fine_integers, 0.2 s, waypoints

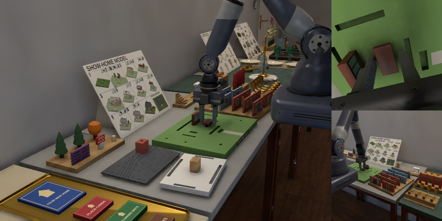R 405 105 44, 0 0 -100, -100 2 0, 39. Base. Camera -65 1354 509, 44 -84 -30, -89 -46 -1
40518,10466,4383,22020,-22398,-49,3900,0,0,0

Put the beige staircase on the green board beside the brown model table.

42784,8261,10383,20599,-23706,-31,3900,57,-9,-2
